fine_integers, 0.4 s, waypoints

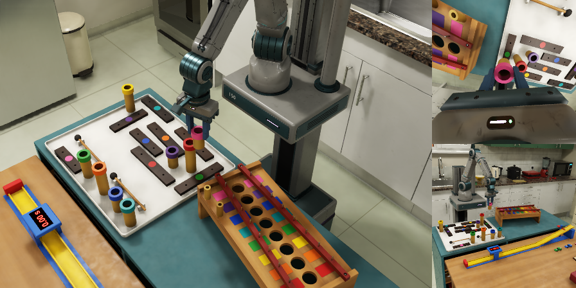R 470 109 236, 0 -1 -100, 32 -95 1, 40. Base. Camera 1128 944 1181, -48 -55 -68, -75 66 0
46979,10906,23574,30900,5071,-77,3986,0,0,0

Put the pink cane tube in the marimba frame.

46316,24720,22404,30920,4942,-88,2987,-8,0,-2
